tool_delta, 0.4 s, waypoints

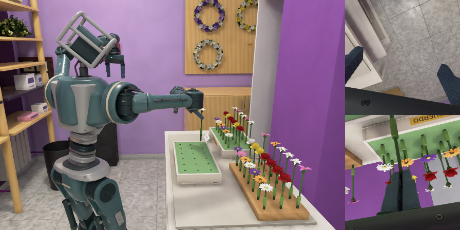R 169 408 1437, 71 71 2, -4 1 100, 3. L -339 174 1526, 0 100 0, -83 0 56, 110. Base. Camera 639, 0 26 96, 100 0 0

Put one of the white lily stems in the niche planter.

R510499511500499500497 L500500500 B500500500
